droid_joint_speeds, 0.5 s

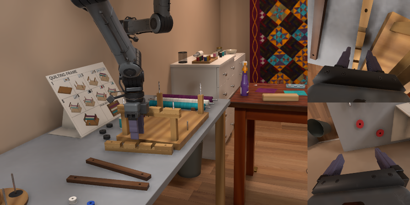R joints -1 -1 28 95 4 -94 -31, 380 -430 1037, 0 0 -100, 0 100 0, 94. L joints -26 47 -71 95 15 -43 -105, -44 249 873, 0 0 -100, 14 -99 0, 48. Torso joints 748. Base. Camera -554 1149 1262, 42 -87 -26, -90 -42 -6

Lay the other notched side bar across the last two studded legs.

[0.00, 0.00, 0.00, 0.00, 0.00, 0.00, 0.00, 0.00, 0.02, -0.05, 0.01, -0.10, -0.03, 0.05, 0.03, 0.49, 0.000, 0.000, 0.000, 0.000]
